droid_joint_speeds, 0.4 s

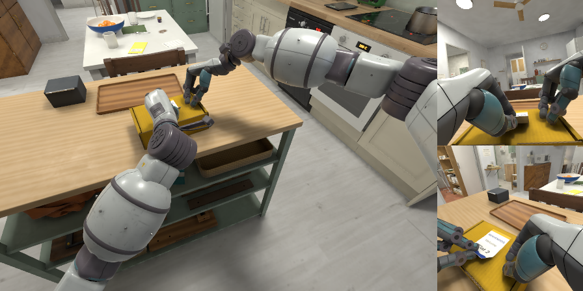R joints 103 53 -78 84 113 -49 4, 825 -202 93, -25 51 -82, 90 43 -1, 0, tips 21 45 153, 24 71 155, 9 55 93. L joints 61 10 -50 111 -30 -72 78, 783 -115 110, 69 -28 -67, -73 -32 -61, 0, tips 21 -47 153, 25 -62 154, 9 -56 78. Torso joints 414. Base. Camera 216 -33 516, 63 -28 -72, -41 -91 0

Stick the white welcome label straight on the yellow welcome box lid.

[0.03, 0.00, 0.01, 0.01, -0.01, -0.02, 0.03, 1.00, 0.000, 0.000, 0.000, 0.000, 0.000, 0.000, 0.000, 0.000, 0.000, 0.00, 0.00, 0.00, 0.01, 0.00, 0.00, 0.00, 1.00, 0.000, 0.000, 0.000, 0.000, 0.000, 0.000, 0.000, 0.000, 0.000, 0.000, 0.000, 0.000, 0.000]
